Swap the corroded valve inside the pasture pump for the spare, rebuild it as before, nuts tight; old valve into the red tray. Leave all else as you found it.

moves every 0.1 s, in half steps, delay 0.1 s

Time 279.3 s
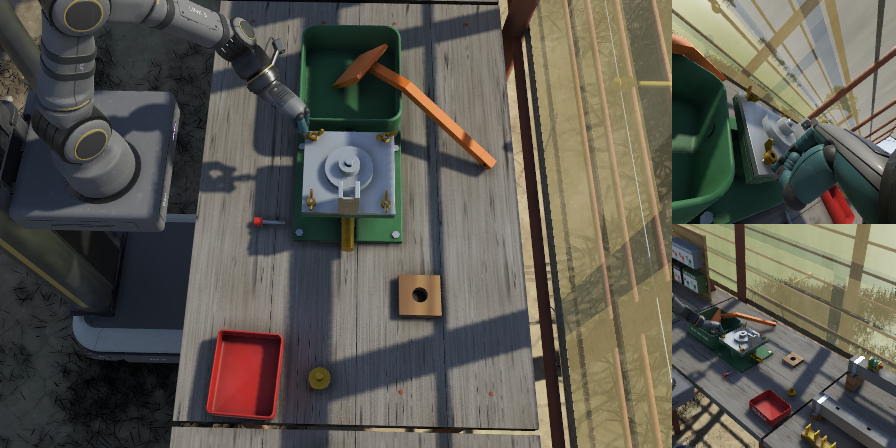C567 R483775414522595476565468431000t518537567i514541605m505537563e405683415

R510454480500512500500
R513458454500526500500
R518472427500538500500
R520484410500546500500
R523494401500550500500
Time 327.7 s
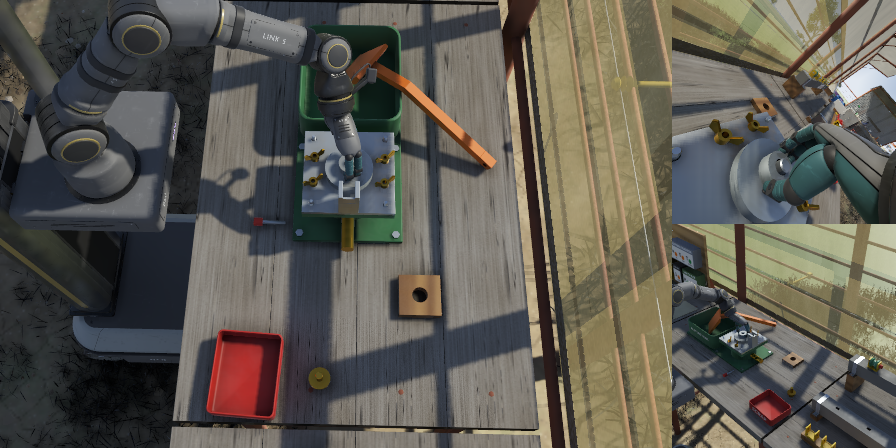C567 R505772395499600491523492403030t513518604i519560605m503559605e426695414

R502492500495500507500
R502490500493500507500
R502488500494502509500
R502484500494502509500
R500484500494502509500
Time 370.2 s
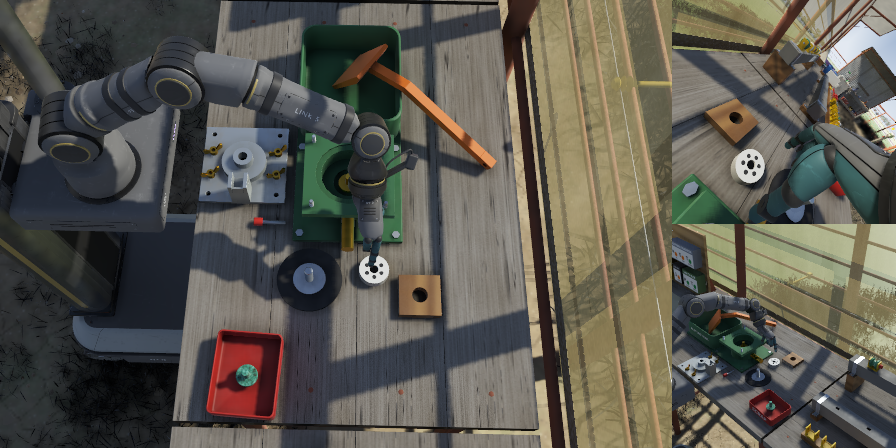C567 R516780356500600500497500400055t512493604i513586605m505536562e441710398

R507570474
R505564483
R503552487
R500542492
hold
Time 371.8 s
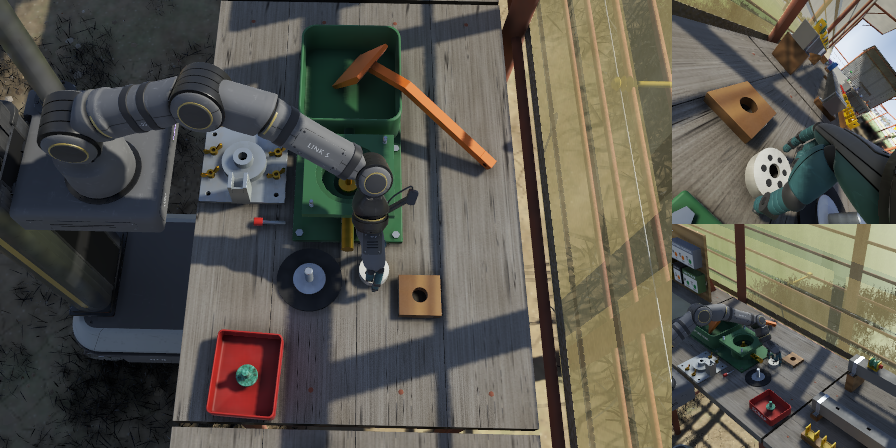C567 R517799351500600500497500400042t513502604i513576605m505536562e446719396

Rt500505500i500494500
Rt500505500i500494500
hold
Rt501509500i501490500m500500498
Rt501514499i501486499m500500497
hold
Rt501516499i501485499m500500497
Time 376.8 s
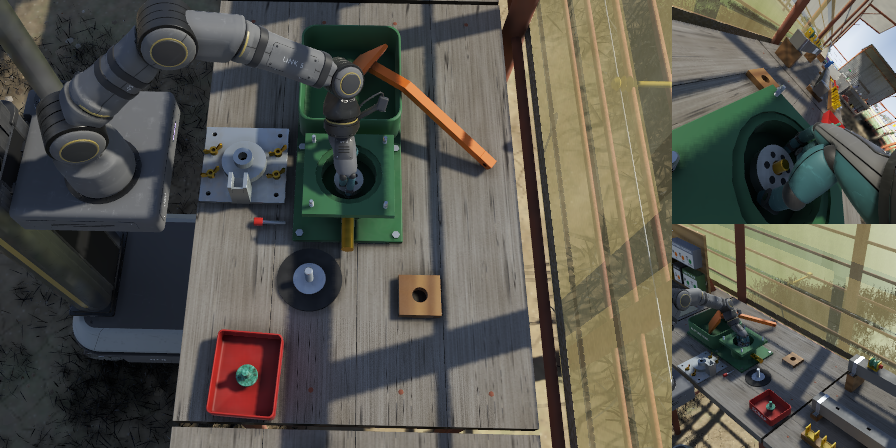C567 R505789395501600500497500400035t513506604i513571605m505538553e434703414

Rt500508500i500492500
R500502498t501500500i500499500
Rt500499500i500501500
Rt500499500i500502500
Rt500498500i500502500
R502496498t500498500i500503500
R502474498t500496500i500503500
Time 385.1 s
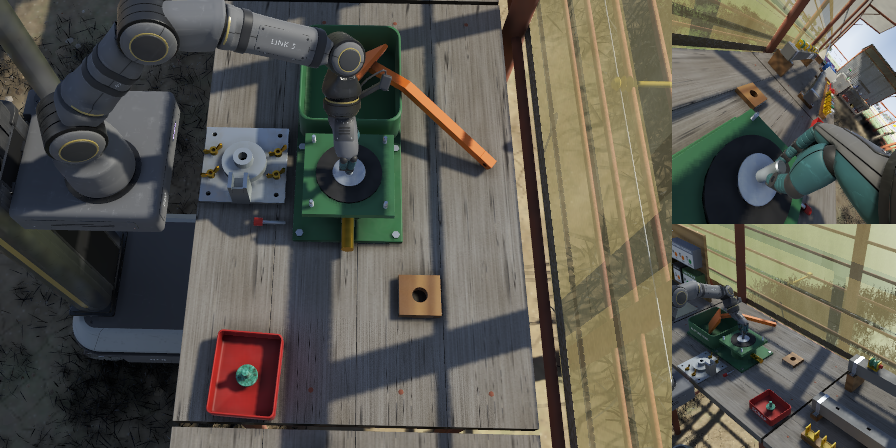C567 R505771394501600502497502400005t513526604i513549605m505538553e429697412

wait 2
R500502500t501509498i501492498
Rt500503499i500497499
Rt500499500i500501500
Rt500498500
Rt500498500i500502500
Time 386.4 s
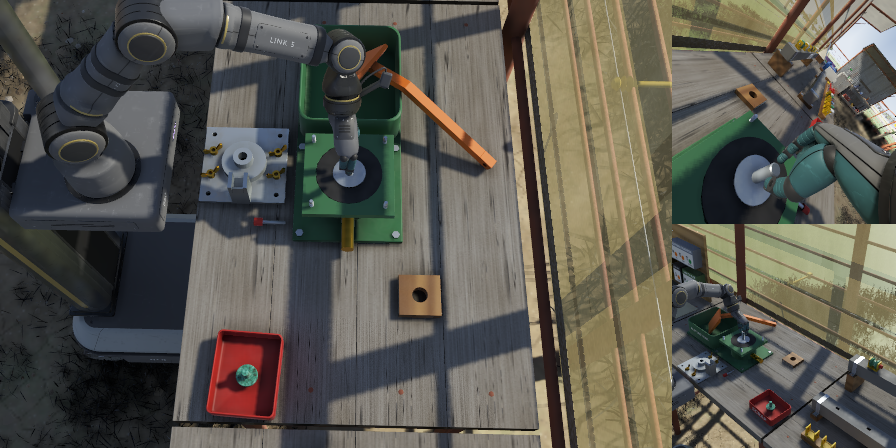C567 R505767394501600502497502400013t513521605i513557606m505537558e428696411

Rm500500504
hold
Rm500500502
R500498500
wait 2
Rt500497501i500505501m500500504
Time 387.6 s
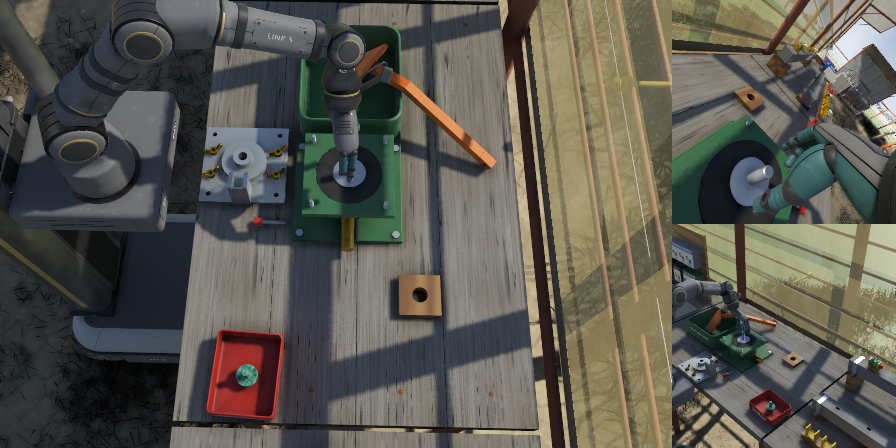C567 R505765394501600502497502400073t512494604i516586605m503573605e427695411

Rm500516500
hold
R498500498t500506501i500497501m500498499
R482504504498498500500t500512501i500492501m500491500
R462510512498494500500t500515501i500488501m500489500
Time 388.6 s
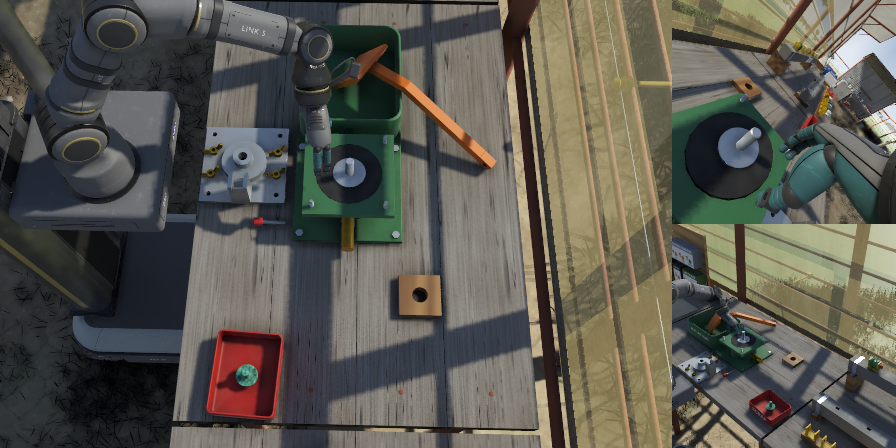C567 R488770400501600498505498400051t513508605i518572606m503571605e416687412

R375538538493484504500t500507500i500497500m500498500
R376538540495484503500t500499500i500501500m500499500
R377538538495484503500t500503500i500497500m500497500
R379536537492484502500t500497500i500499500m500499500
R386534534492484502500m500501500
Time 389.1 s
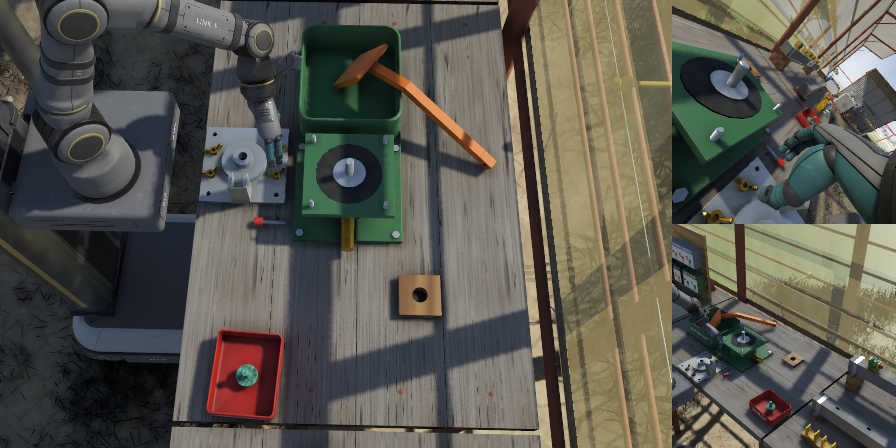C567 R465778407500600494516494401045t513511605i518570606m503569605e403682410

R408532527494486501500t500498500m500501500
R433530520496490503500
R460522512
R481514506
hold
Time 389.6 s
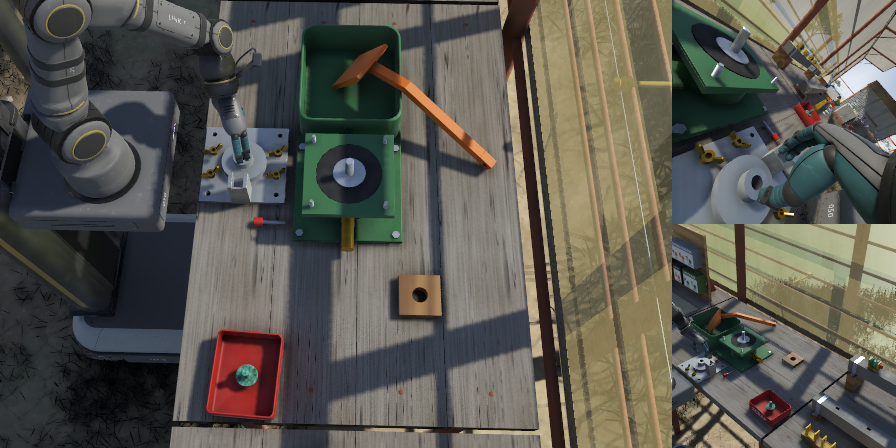C567 R451783411500600491523491403048t513509605i518570606m503570605e400681410

hold
hold
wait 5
R502516498
R502532498
R502548498
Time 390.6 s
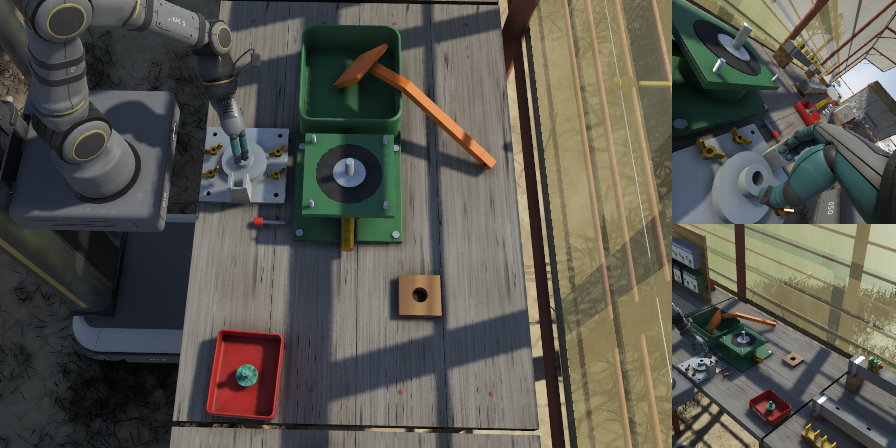C567 R451784412500600491523491403048t513509605i518570606m503570605e401681411

R502556498
R502556498
R500550498
R500534498
hold
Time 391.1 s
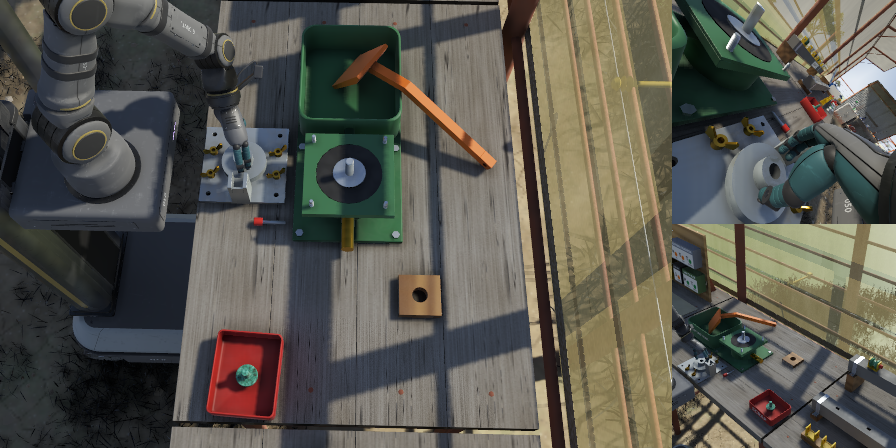C567 R451794411500600491523491403048t513509605i518570606m503570605e407685417

hold
hold
hold
Rt500503500i500498500m500497500
Rt500505500i500496500m500495500
Rm500495500
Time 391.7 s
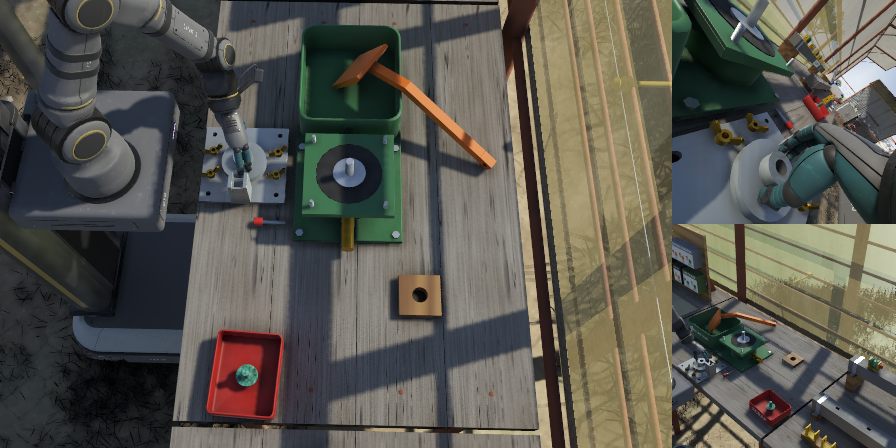C567 R451795411500600491523492403046t512510605i518569606m503568605e407685417

R502502498i500495500m500495500
Rt500504500i500495500m500495500
Rt500505500i500494500m501500500
Ri500499500m500501500
Rt500505500
Rt501505500
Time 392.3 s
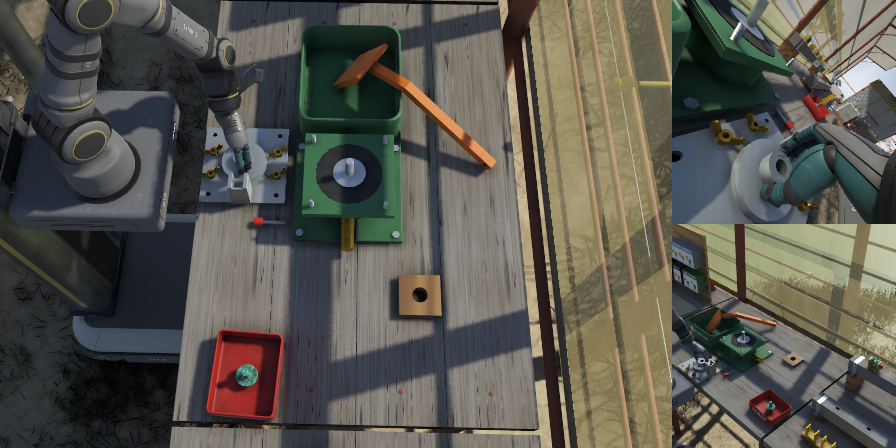C567 R451795411500600491523492403038t512514605i518564606m503565605e407685417

Rt500505500
Rt500506500
Rt500506500
Rt500506500
Rt501508498i500493498m500497499
Rt502519494i500484496m500492498
Rt503530488i499477493m501488496
Rt503532487i499476493m501489497
hold
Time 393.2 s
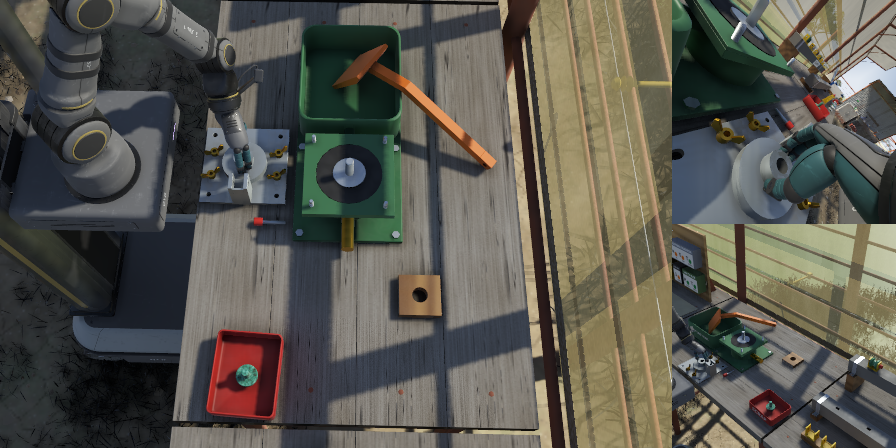C567 R451796411500600491523492403030t512520604i518563605m503563605e407685417

hold
R502500498498500502500t502525491i499480495m500492498
R500498500497500505500t502522493i499482496
R500496500495500507500
R500496500494500509500
R500494500494502509500
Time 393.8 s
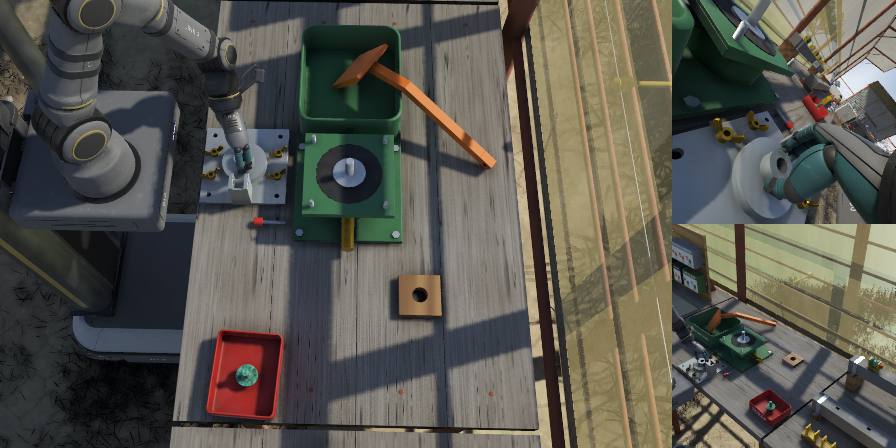C567 R451795411498599490523491403030t512520604i518564605m503563605e408685418

R500494500494502509500t503526491i499480495
R502492500494502509500t503529489i499478493m501491497
R502490500494500509500t504532487i498476493m501490497
R502474498
R500452498
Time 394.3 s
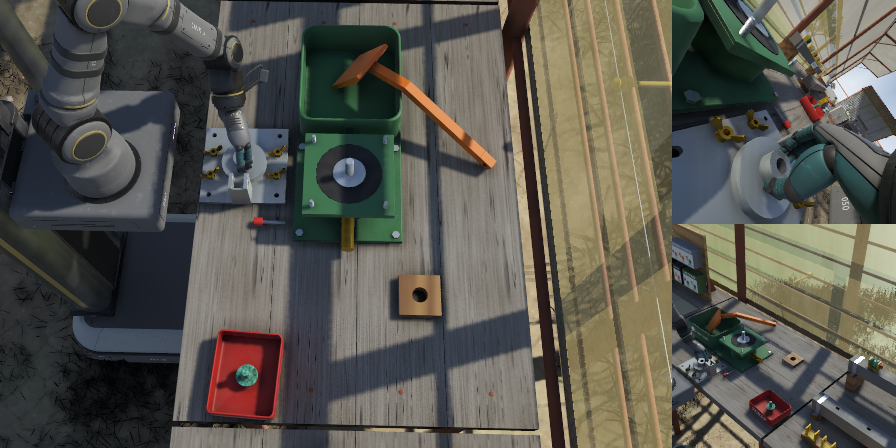C567 R451795412491599486523488403030t512520604i518563605m503562605e410686419

R500424498
R500400498
R504378499
R505368497
R509366496
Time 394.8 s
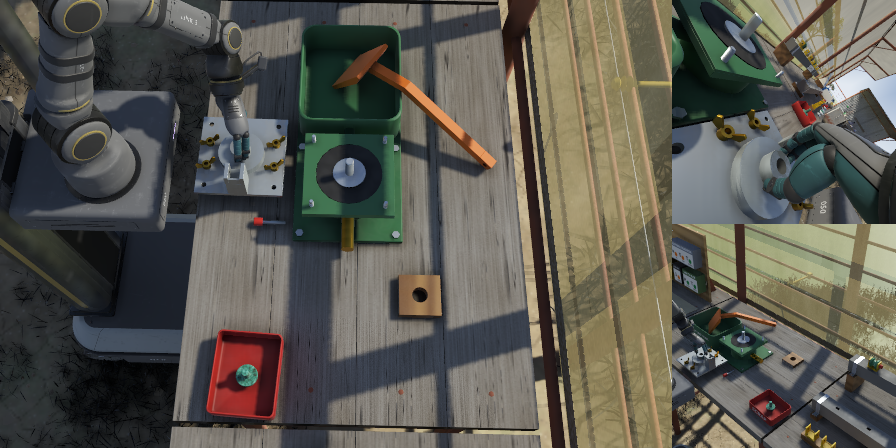C567 R451780412490598486523488403030t513520604i517563606m503562605e400681410

R515370493
R531378490
R548390484
R571408477
R588424472
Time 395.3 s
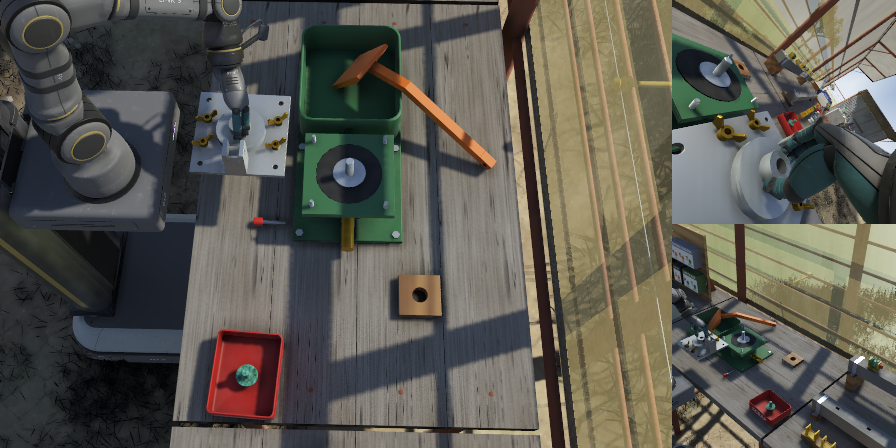C567 R455759410490598486523488403030t513520604i517563606m503562605e393679404

R600438469t502532487
R605444466
R609452465
R611458463
R613464462
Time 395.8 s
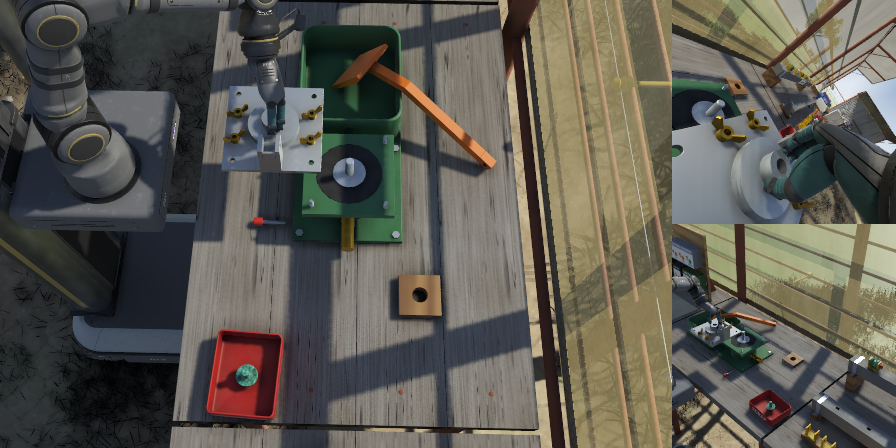C567 R473748405489598486523489403030t512520604i517563606m503562605e401680407

R615470462
R615474464
R613482464
R599506467
R580538473
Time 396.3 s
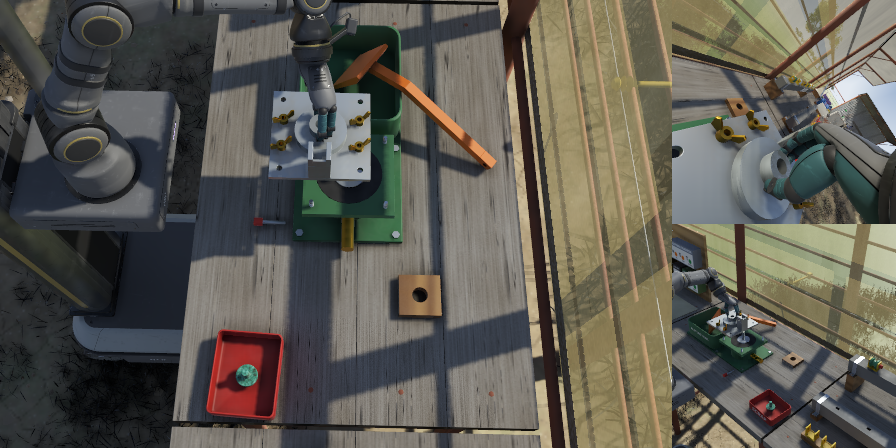C567 R497743398489598486523489403030t512520604i517563606m503562605e419689412

R552568483
R527584490
R511582496
R502568498
R500552500
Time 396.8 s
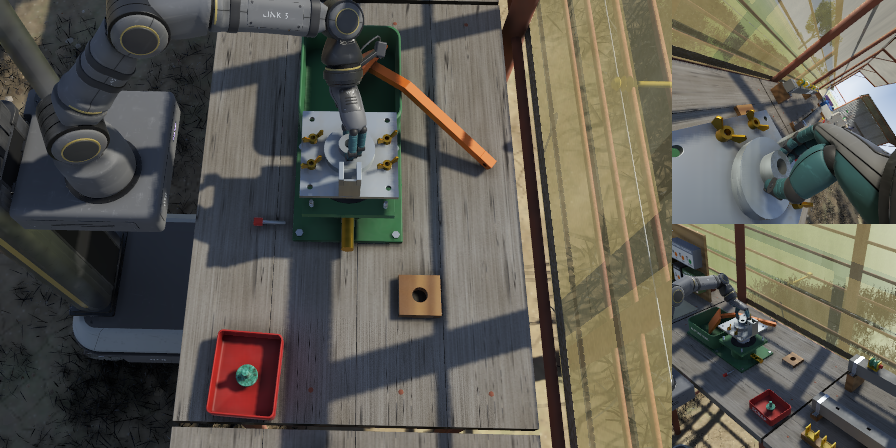C567 R505757395490598486523488403030t512520604i517563606m503562605e426695414

R498538500
R498524500
hold
hold
hold
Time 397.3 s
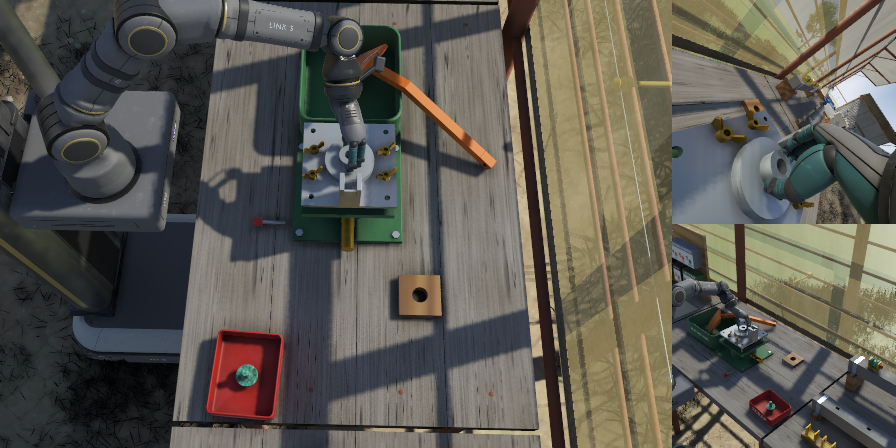C567 R505764395490598486523488403030t512520604i517563606m503562605e428696414

hold
hold
hold
R498490498
hold
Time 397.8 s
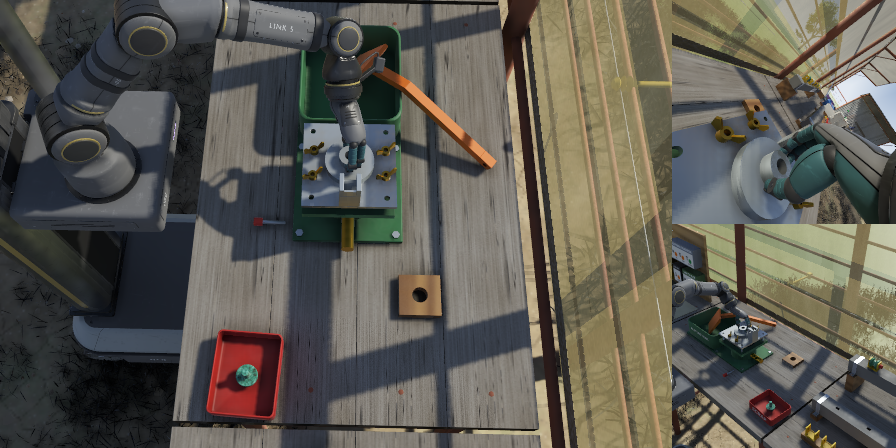C567 R505764395490598486523488403030t512520604i517563606m503562605e428696414

R495490497
hold
hold
hold
R500492500
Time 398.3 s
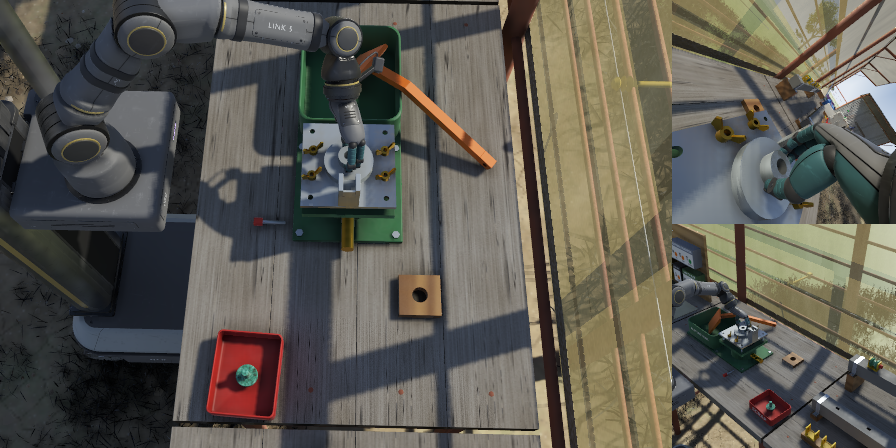C567 R505764395490598486523488403030t512520604i517563606m503562605e427696414

hold
hold
R500492502500502498500
R500494502
R500500502
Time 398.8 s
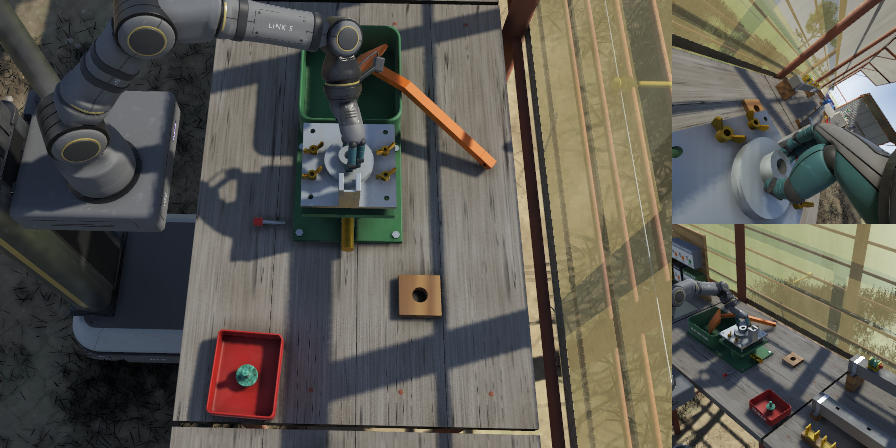C567 R505764395490599486522488403030t512520604i517563606m503562605e427696414

R500504502500500498500
R500508500
R498508500
R498508498
R498508498
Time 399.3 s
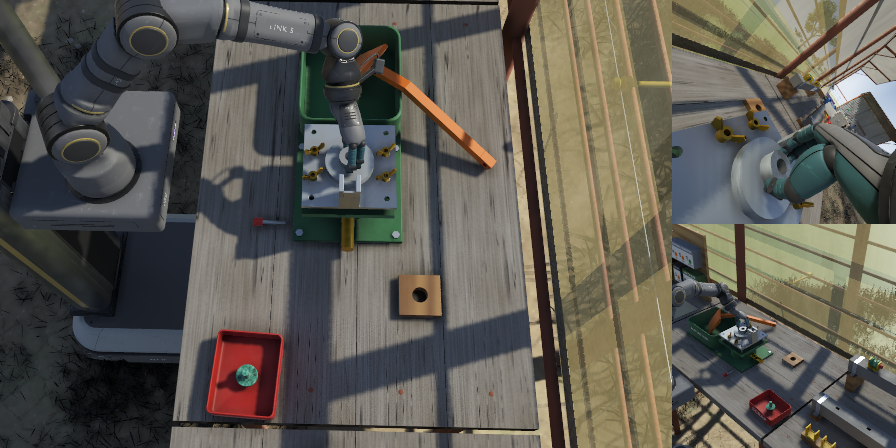C567 R505766396491599486522488403030t512520604i517563606m503562605e428697415

R500508498
R500508498
R500508498
R500508498
R498508498
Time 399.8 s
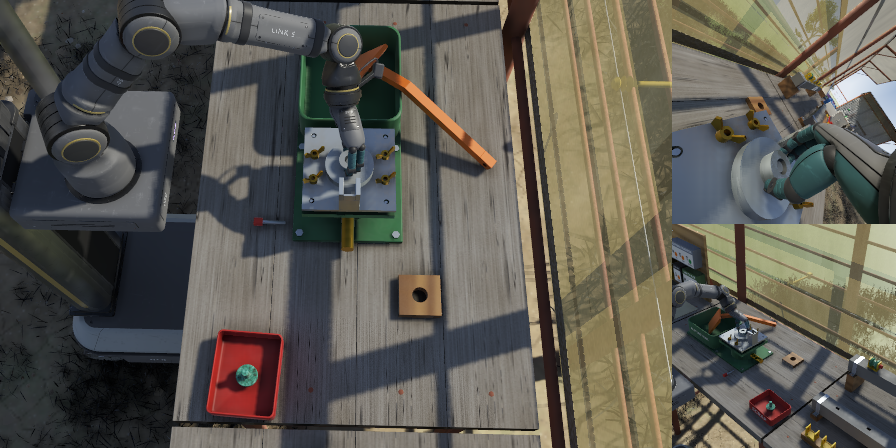C567 R505769396491599486522488403030t512520604i517563606m503562605e428697415

R498508500
R498508500
R498506500
R500502498498500500500
hold
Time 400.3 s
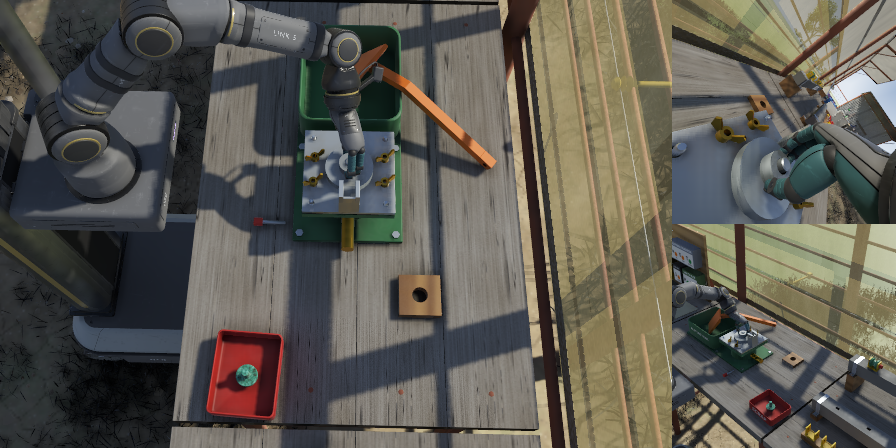C567 R505772396491599486522488403030t512520604i517563606m503562605e429698415

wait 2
R498502498t503524492i500482495m501492497
R498504498t501509498i500494499m500497499
R498504498500500500500t500499500i500501500m500501500
Ri499501500m500501500
Rt500498500i499501500m500502500
R500500498t500497500i499502500m500502500
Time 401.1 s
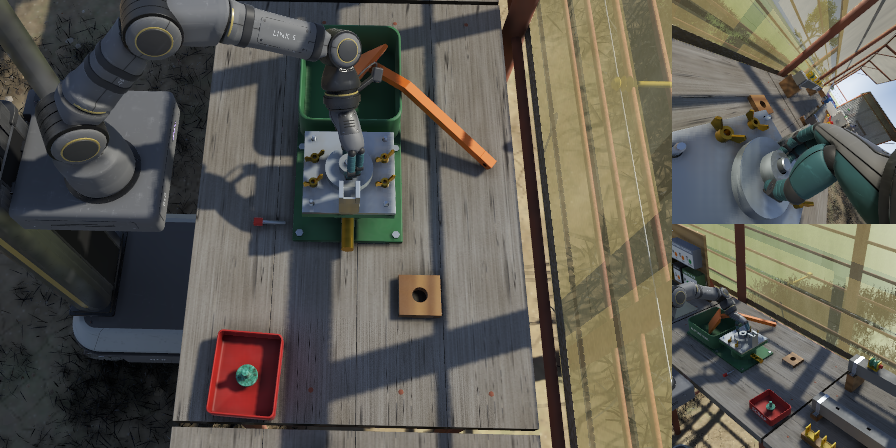C567 R505772396491599486522488403034t512519604i517565606m503564605e429698416

R500480498t500495500i500504500m500504500
R500456500t500495500
R500438500t500495500i500501500m500501500
R500434500t501497500i500497500m501498500
R500450498t501499500m501497500
hold
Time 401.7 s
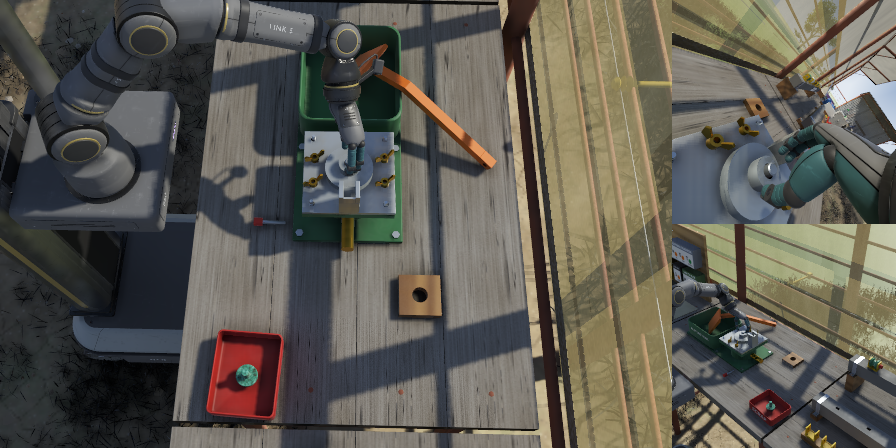C567 R505764396491599486522488403042t512512604i517567606m503567605e427696415

Rt501501501
hold
Rt500501500
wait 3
R502500500
hold
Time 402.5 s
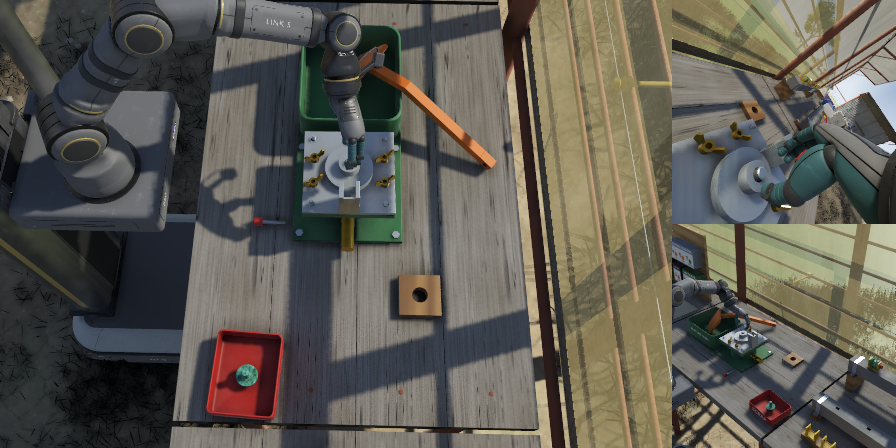C567 R505762396491599486522488403039t513514604i517566606m503565605e427695414

hold
R502500498
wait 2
Rt500499500i500501500
Rt500494501i499506501m500491496
Rt500486501i498515500m501478483
Rt500480499i496520498m501474466
Rt501482498i497516497m501483467
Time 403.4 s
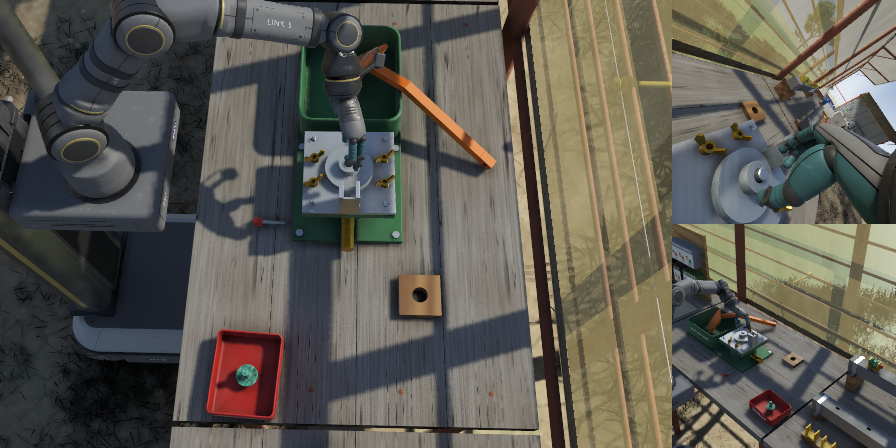C567 R505762396491599486522488403048t512501605i515580606m504543587e427696414

Rm500493479
Rt500495499m501498492
Rm501499495
Rm501500496
Rt500501500i499495501
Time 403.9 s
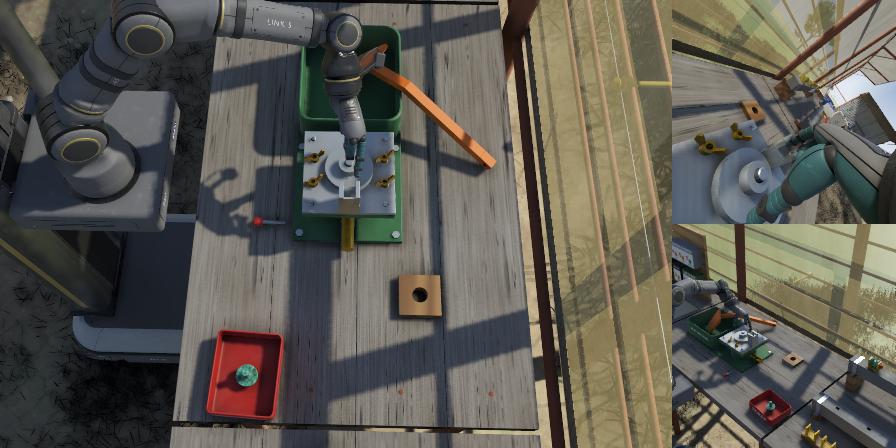C567 R505762396491599486522488403060t513490603i513589604m505536564e427696414

R500496500t500507501i499487502
R498490500t500512501i500483501
R492490502502500498500t500515501i500486501
R484494503504498497500t500512500i500489500
R476504505505498497500t500511500i500495500
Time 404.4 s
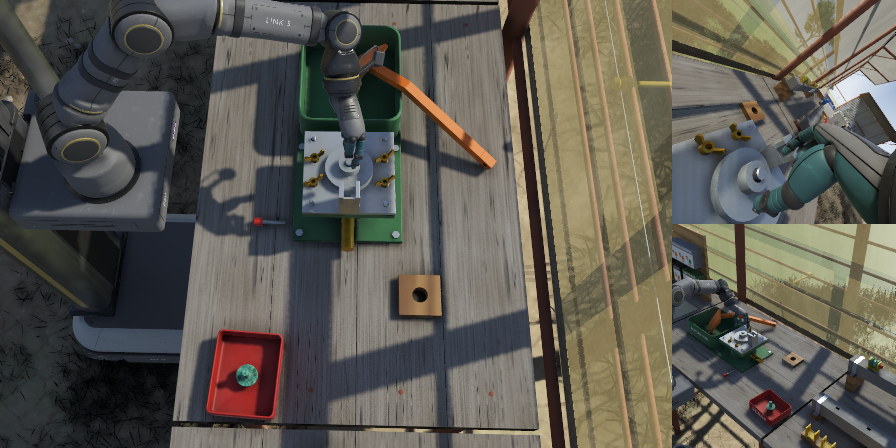C567 R505761396492599486522488403035t513505605i513569606m506536563e426695414

R473510506507496496500t500505500i500496500
R467516509509496496500t500504500
R463518510509496496500t500499500i500499500
R459522510509496496500t500506499i500493499m500500499
R457522511509496494500t500501500i500500499
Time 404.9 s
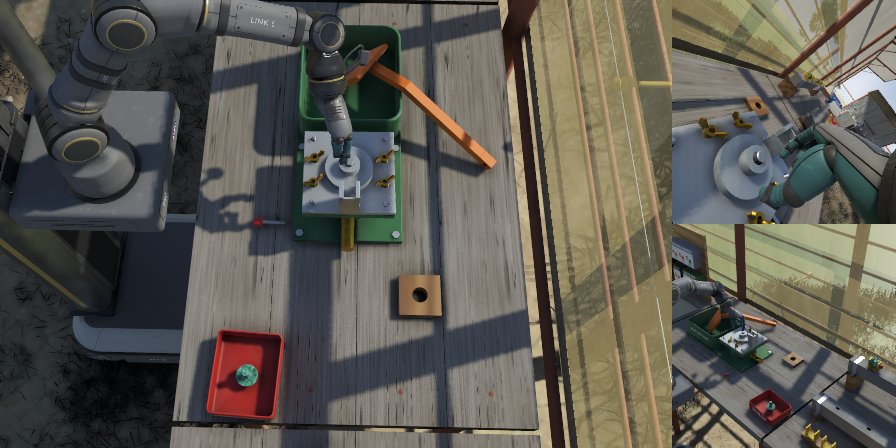C567 R498764398495599491524493403026t513511605i513564605m506536563e420690413

R460522512511496494500t500502500i500502500
R462522512511496494500
R464520512509496496500
R467518509509496496500
R473516506
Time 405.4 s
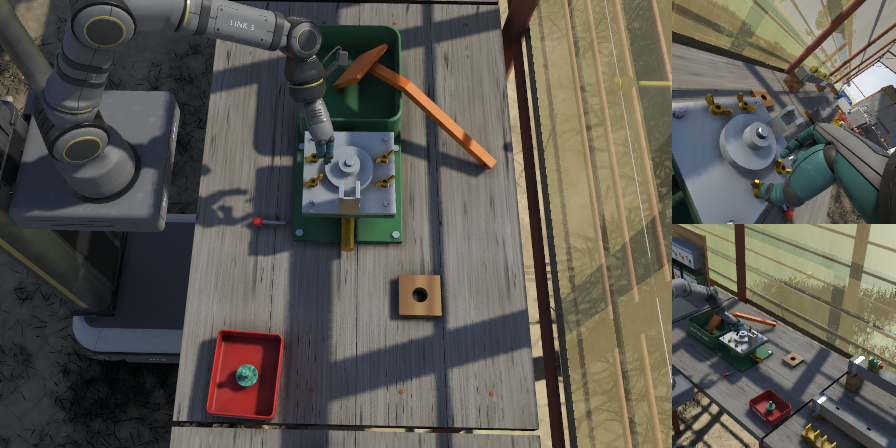C567 R491768400499600497527498404026t513513605i513566605m506536562e414686411

R478516504505498497500
R484516503504498499500
R490514502
R496510501
hold
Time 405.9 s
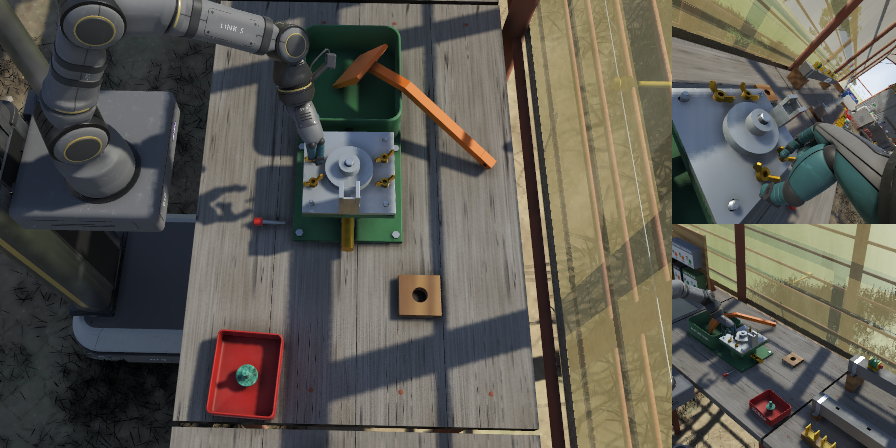C567 R488770401500600500528500404026t513513605i513566605m506536562e412685410

hold
hold
hold
R502512498500496500500t500504500i500496500
R501524496500494500500t500505500i500495500
R501534496500492500500i500495500
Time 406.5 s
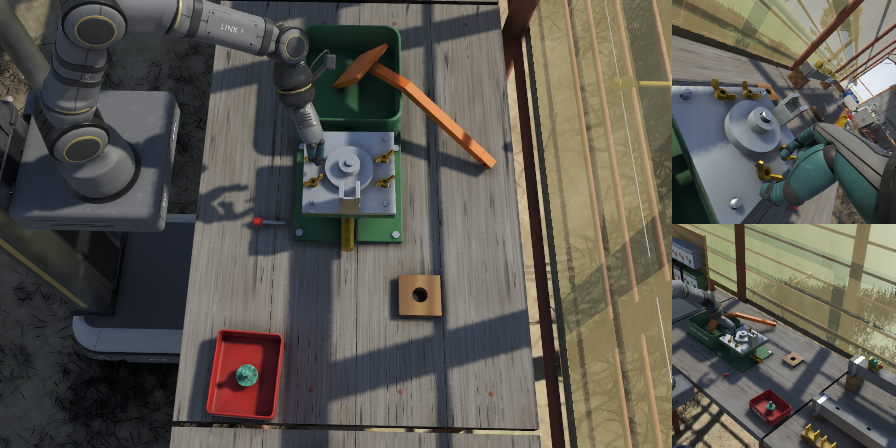C567 R488772401500600500530500404021t513516605i513563605m506536562e412685411

R501534496500492500500t500504500i500495500
R501526496t500504500i500495500
R502516498502496500500t500504500i500495500
Rt500504500i500495500
R500502498t499505500i500495500
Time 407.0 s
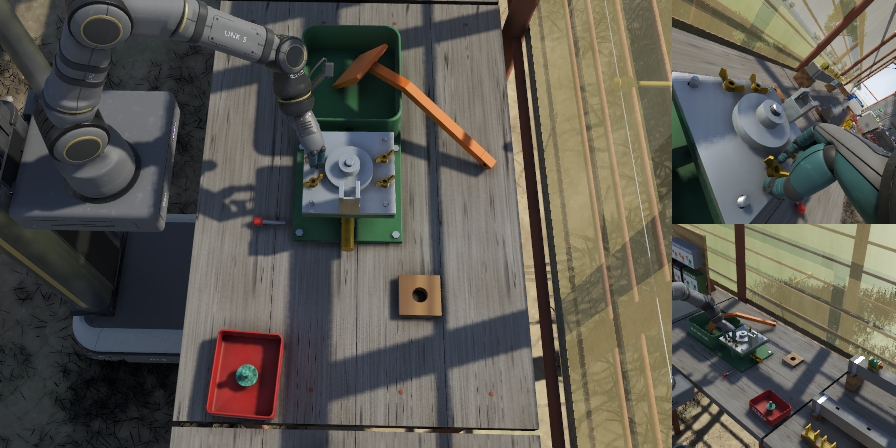C567 R489777401500600500533500406012t513521605i513556605m506536562e414686411

R500500498i500495500
Rt500504500i501494500
Rt500505500i501494500
Rt500501500i500496500
Rt501505498i501495498
